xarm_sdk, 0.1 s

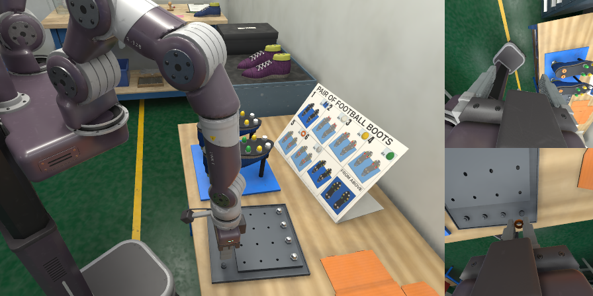R 172 -482 72, 0 -1 -100, -58 -82 1, 20. L 370 137 391, 0 0 -100, 57 -82 0, 94. Base. Camera -140 -749 724, 58 53 -62, 69 -72 3
right.set_servo_cartesian([172.0, -482.1, 72.1, 179.7, -0.3, -35.3])
right.set_gripper_position(177)
left.set_servo_cartesian([370.0, 136.8, 390.8, -179.9, 0.0, 34.9])
left.set_gripper_position(850)
base.move(0.0, 0.0, 0.0)

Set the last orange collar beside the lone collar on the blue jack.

right.set_servo_cartesian([195.7, -452.8, 106.3, 179.9, 0.0, -35.2])
right.set_gripper_position(0)
left.set_servo_cartesian([369.7, 137.5, 390.9, -180.1, 0.0, 34.9])
base.move(0.1, 0.0, 0.0)
